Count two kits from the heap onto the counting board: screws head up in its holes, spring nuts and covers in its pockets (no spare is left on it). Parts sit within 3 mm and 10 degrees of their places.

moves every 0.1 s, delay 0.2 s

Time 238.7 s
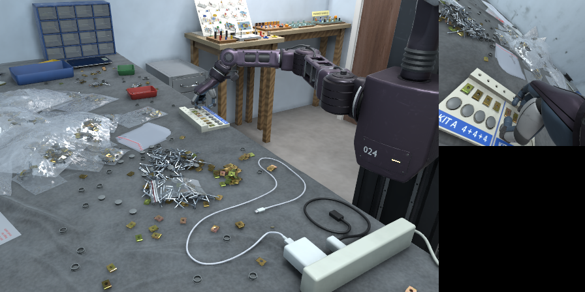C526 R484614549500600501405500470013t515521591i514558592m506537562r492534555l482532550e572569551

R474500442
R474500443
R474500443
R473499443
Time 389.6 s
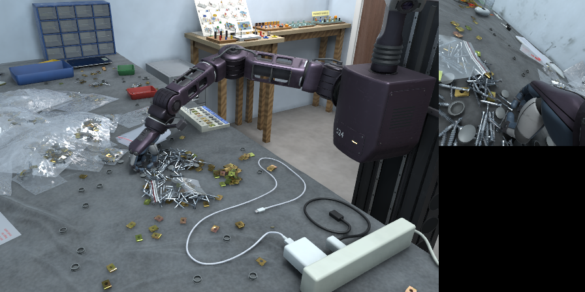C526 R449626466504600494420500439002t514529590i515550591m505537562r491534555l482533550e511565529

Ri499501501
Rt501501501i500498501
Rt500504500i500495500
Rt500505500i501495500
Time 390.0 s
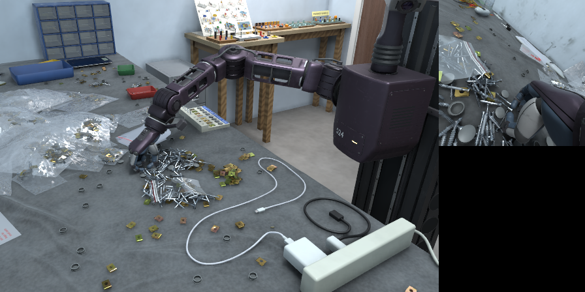C526 R449626466504600493420500439002t514529591i515550592m505537562r491534555l482533550e511565529

Ri501495500
Rt500500499i500499499
Rt501502498i501497498m500500499r500500499l501500499
Rt501503498m500500497r500500498l501500498
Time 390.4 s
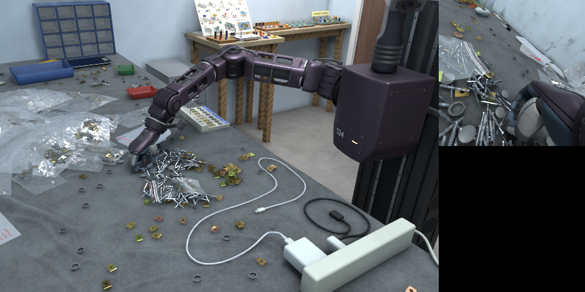C526 R449626466504600493420500439000t514532591i516546592m505537562r491534555l482533550e511565529

Rt501504498i501496498r500500497
Rt500504499i500496499m500500497l500500498
Rt500504498i500496498m500500497r500500498l500500498
Ri500496498r500500498
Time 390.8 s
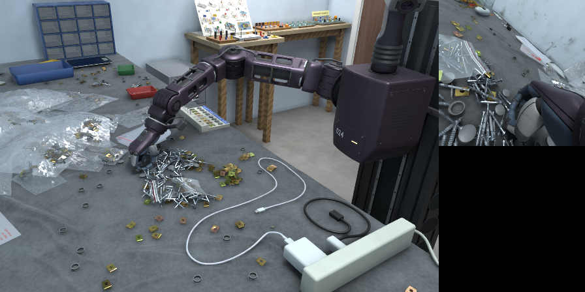C526 R449626466505600494420500439000t515534589i517543590m505537559r492533553l482533548e511566529

Rt501505498m500500497r500500498l501501498
Rr500500498
R501497500t501504498i501496499m500500498r500500498l500501498
R500494501i501497499m500500498r500500498
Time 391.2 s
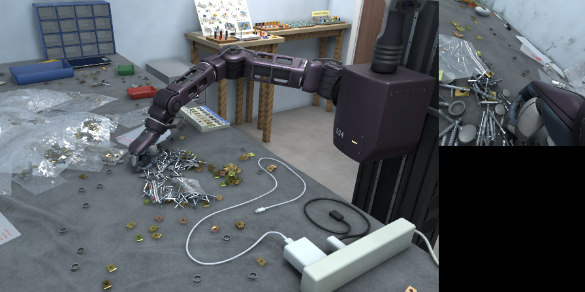C526 R449626466505600494420500439000t515534589i516543590m505537556r492533551l482533546e511565529

R498489503r500501498l500500498
R497485504t500504499i500497499m500501498l500501499
R497481505m500501499r500501499l500501499
R498486503r500501499
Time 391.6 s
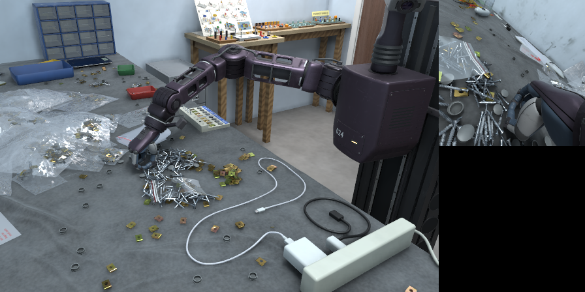C526 R448623467505600494420500439000t515534590i517542590m505537553r492534548l482534543e511565530

hold
R500499500501500500500t501504498m500500501r500501500
R501499499t501503499
Rt500502499i500498499m500500502r500500501l500499501
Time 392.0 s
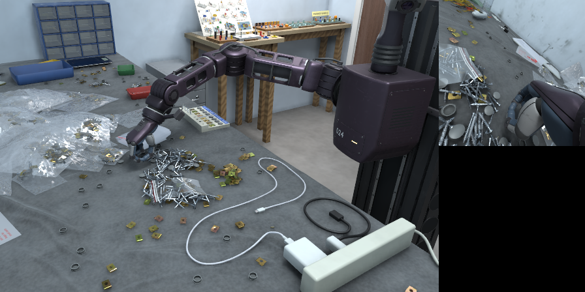C526 R447620468505600494420500439000t514534590i516543591m505538553r492535547l482535543e512564530

Rm500499502r500500502l500499502
Ri500499499m500499503
R501498500500497500500t501501499m500500502r500500502
R501495500500491501500t501498500i500503500m500501503r500499502l501500501
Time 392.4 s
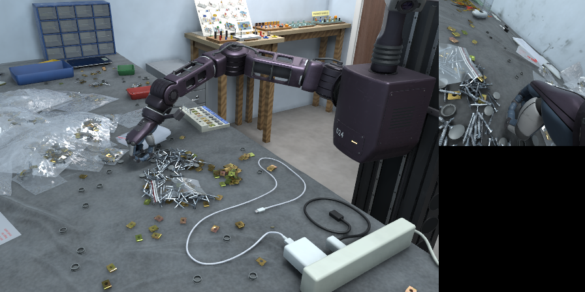C526 R448620468505600494420500439000t514534590i516543591m505537555r492535549l482534545e511563530

R501492500500484501500t500494500i499507500m500500504r500499504l500500501
R502490501500481501500t500493500i499509500m500500504r500500503l501499505
R502489503500480501500m500500502r500500503l500499504
R503490507500480501500m500500502
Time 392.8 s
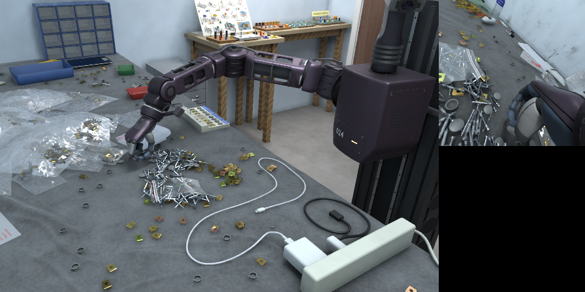C526 R448617468505600495432500427001t514529590i515549591m505537560r492534553l482534547e511566530

R504492510501480501500l500500501
R504495512501480501500r500500501
R504497512501480501500i500499500m500500501
R504498511500480500500
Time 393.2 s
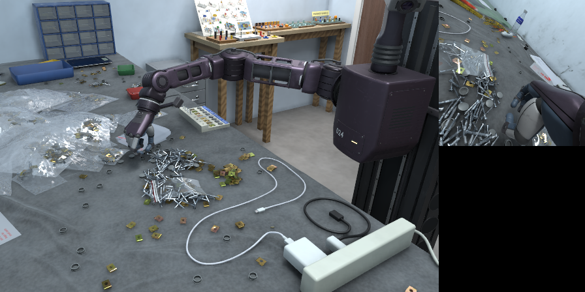C526 R449614472504600497453500412006t514526590i515553591m505537561r492534555l482533550e511569531

R504499509500480500500
R503499507500480501500
R503500506501480501500
R503499505501480501500
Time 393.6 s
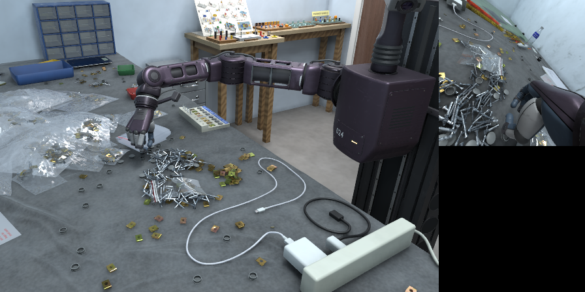C526 R450614475504600498477499403005t514526590i515552591m505537562r492534555l482533550e510571528

R503499504501483501500
R502499502500490501500
hold
hold
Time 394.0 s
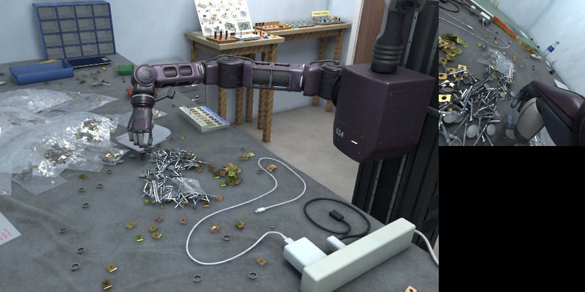C526 R450614477503600500499500400005t514526590i515552591m505537562r492534555l482533550e509572522

hold
R505502499501500501500e503497509
R510505500501500502500
R510510500500500503500
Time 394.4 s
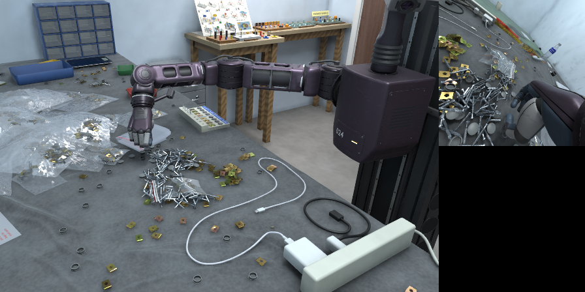C526 R450614477503600500499500400005t514526590i515552591m505537562r492534555l482533550e509572523

R507514500
R503515499500500501500
R502512499
R501508500
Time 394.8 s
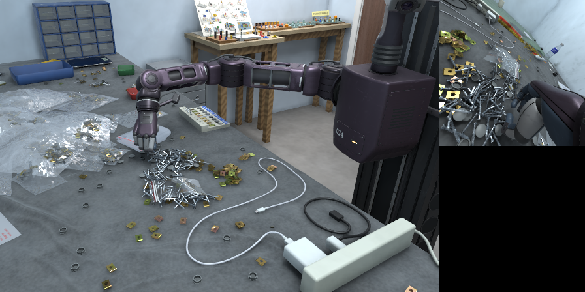C526 R453620477500600500499500400005t514526590i515552591m505537562r492534555l482533550e510574528

R501505500
R501503500
hold
hold
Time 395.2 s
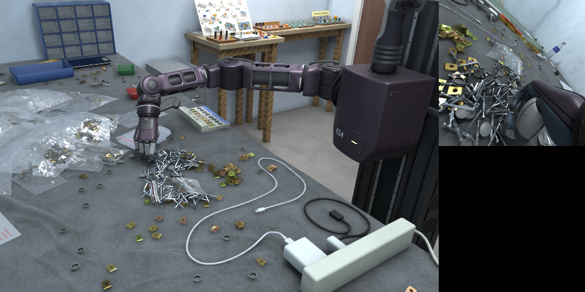C526 R453622477500600500499500400005t514526590i515552591m505537562r492534555l482533550e510575528

hold
Rt500504500i500495500
hold
Rt500504500
Rt500503500i500495500
Rt500503500i501495500
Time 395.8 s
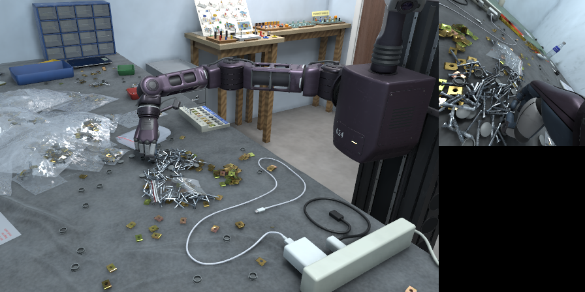C526 R453622477500600500499500400000t514530590i515548592m505537562r492534555l482533550e510575528

Rt500498500i500499500
Rt501502498i501497498
Rt501504498i501496498m500500498r500500498l500500498
Rt501506498i501495498m500500497
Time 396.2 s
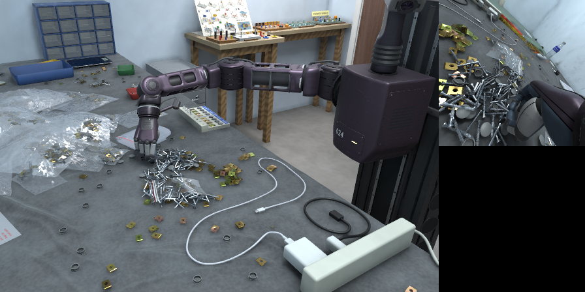C526 R453622477500600500499500400000t514531590i516545592m505537562r492534555l482533550e510575528

Ri500495498r500500498l501500498
Rt500506497i500494496m500500497r500500498l501501498
Rt500507496i501494496r500500498
Rm500500497r500500498l500500498
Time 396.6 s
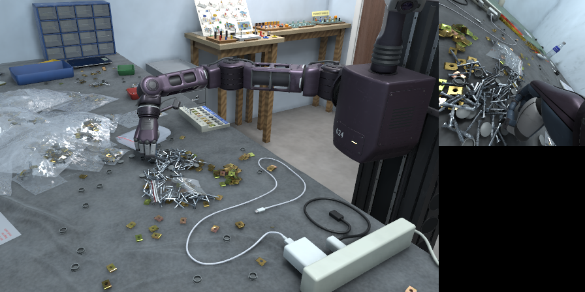C526 R453622477500600500499500400000t515532590i516544592m505537559r492534553l482533548e510575528

Rr500500498l500500498
hold
Rm500500498r499500498l500500498
R500496500t500506497i501494497m500500498r499500498
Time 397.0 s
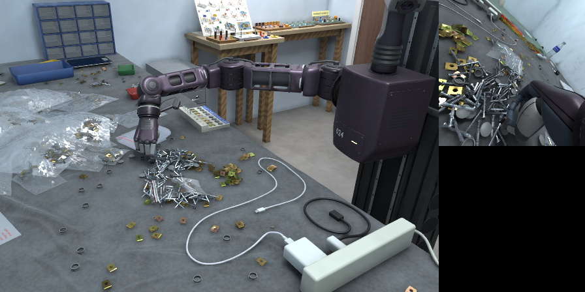C526 R453622477500600500499500400000t515532590i516544591m506537556r492534550l482534545e510575528

R498492500i501495497m500500498l500501499
R496487499t501505498m500501498r500501498l500501499
R495483499
R493478499r500501499
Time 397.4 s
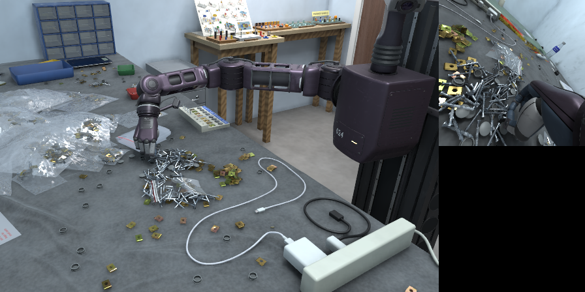C526 R452620478500600500499500400000t515532590i516544592m506537554r491534548l482534543e510574527

R492476499r500501500
R495483499
hold
hold
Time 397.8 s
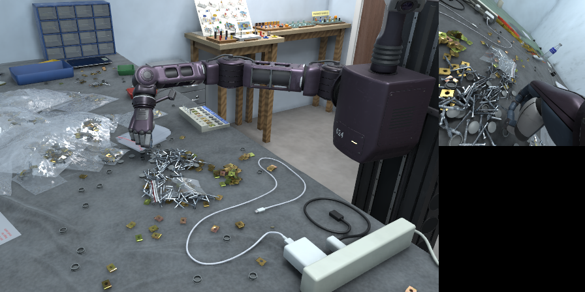C526 R449612477501600500499500400000t515532590i516544592m506538553r492536548l482535543e509571522

Rt500504498i501496498m500500501
hold
R501497500500501503500
R501493501500502509500
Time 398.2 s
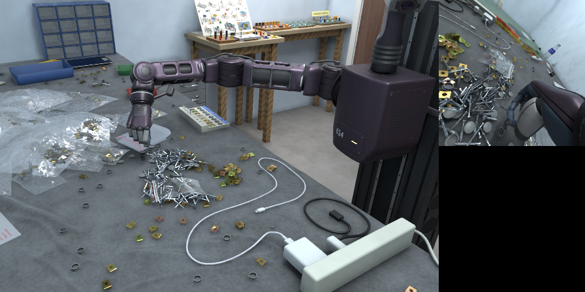C526 R449612477500600500499500400000t515532590i516544592m506538553r492536548l482535543e509571522

R503487504500504513500e511489537
R506482509500505516500
R511482521500505516500
R516485535500504516500
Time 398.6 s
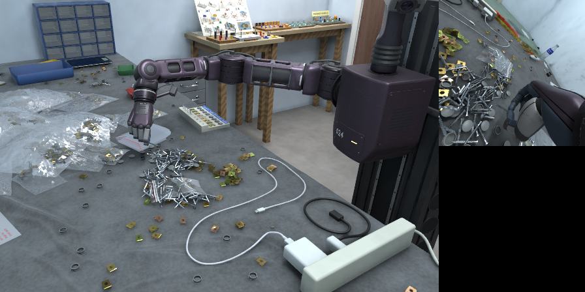C526 R449608479486599501495501400000t515532590i516544592m506538554r492536548l482535543e512568533

R520491548500504515500
R522496555501504515500
R523499558502504515500
R524500558502504515500
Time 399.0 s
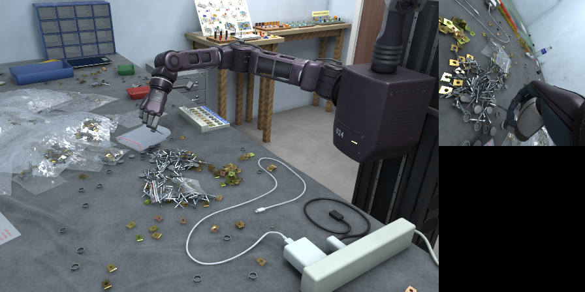C526 R455604495466594503489500401000t515532590i516544592m506538554r492536548l482535543e524567555

R524499558502504515500
R523500557502504514500
R522500557503505514500
R522501558503505515500
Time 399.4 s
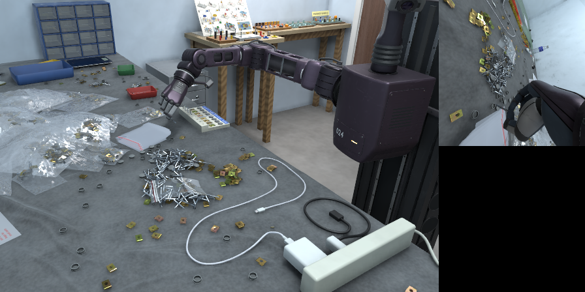C526 R464604518448585508483500401000t515532590i516544592m506538554r492536548l482535543e543572573

R522502556503505515500
R520504551503504515500e553514518
R516507540504504515500e545514512
R511512528504505514500
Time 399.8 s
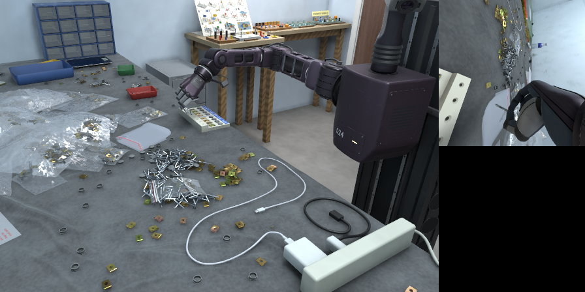C526 R472604539433573515477499403000t515532590i516544592m506538554r492536548l482535543e564576582

R507514517504505514500
R504515508504505514500
R503510502504503512500
R502505499502502507500
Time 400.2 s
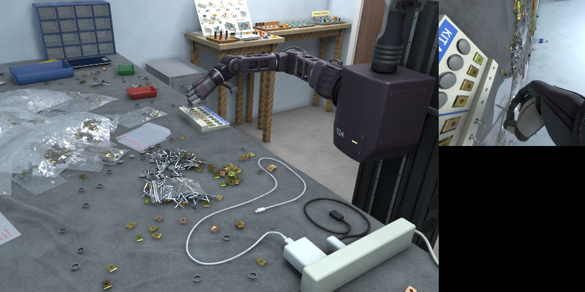C526 R475608547423560522472500404000t515532590i516544592m506538554r492536548l482535543e576580584

hold
hold
hold
hold
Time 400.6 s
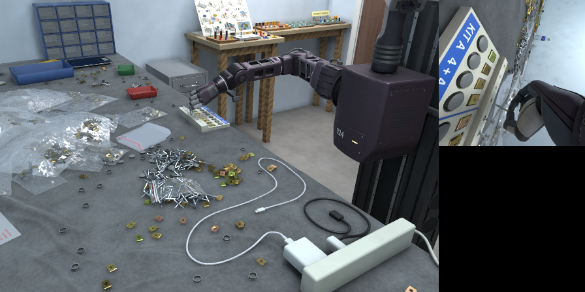C526 R475610548419553526469500405000t515532590i516544592m506538554r492536548l482535543e578580585

hold
R499500498
hold
R499500498
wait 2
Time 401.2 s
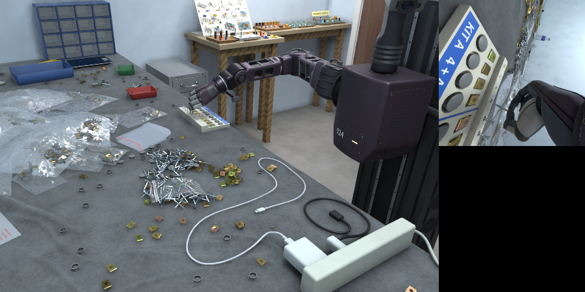C526 R475610548419553526469500405000t515532590i516544592m506538554r492536548l482535543e577580585

R501501499
R502503498
R503505498
R503506498
R502506498
R502506498
